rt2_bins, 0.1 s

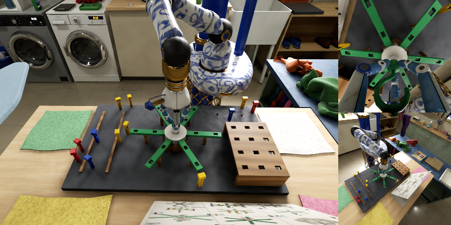R 510 -207 140, 0 0 -100, -100 -6 0, 23, tips 0 -20 147, 15 8 146, -18 11 147. Base. Camera 965 -214 614, -73 -2 -69, -2 100 -1

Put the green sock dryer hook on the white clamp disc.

0 128 127 127 132 128 128 240 128 128 128 128 128 128 128 128 128 128 128 128
